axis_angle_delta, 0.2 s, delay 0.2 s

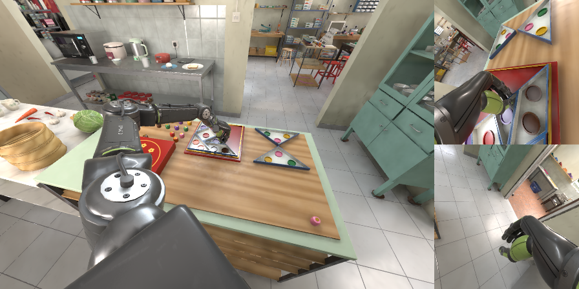R 288 -445 186, 0 0 -100, 97 -25 0, 15, tips 15 32 125, 21 62 125, 4 62 125, -12 62 122, -27 64 109. L 490 487 45, -1 4 -100, -96 27 2, 0, tips 15 -39 124, 22 -55 126, 5 -53 125, -12 -51 122, -27 -51 110. Base. Head 49 43. Camera 76 63 569, 48 55 -68, 75 -66 0

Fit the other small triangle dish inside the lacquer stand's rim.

right position: 0.0 0.0 0.0; rotation: 0.28 -0.96 0.01 0.1; gripper: 1.5; index: 0.0 0.1 0.0; middle: 0.0 -0.1 0.0; ring: 0.0 0.0 0.0; little: 0.0 0.0 0.0
left position: -0.1 0.0 0.0; rotation: 0.21 0.87 0.44 0.2; gripper: 1.5; thumb: 0.0 0.7 0.0; index: 0.0 -0.8 -0.1; middle: 0.0 -0.8 0.0; ring: 0.0 -1.1 0.0; little: 0.0 -1.4 0.0
base: 0.0 0.0 0.0
head: -0.1 0.0
